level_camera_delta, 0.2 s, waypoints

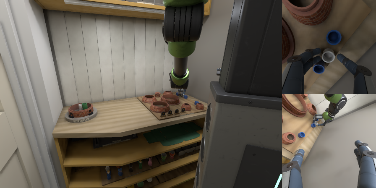R 503 191 842, -4 35 94, 27 -90 35, 126, tips 0 -75 146, 12 74 147, -12 74 147. L 381 384 1141, -1 100 0, 67 1 75, 41, tips 0 30 145, 12 -29 147, -12 -29 147. Base. Camera 1239, 0 32 95, 100 0 0

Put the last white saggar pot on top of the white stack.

R500500500i500500500m500500500 L500500500500500500491t500493500i500505500m500504500 B500500500
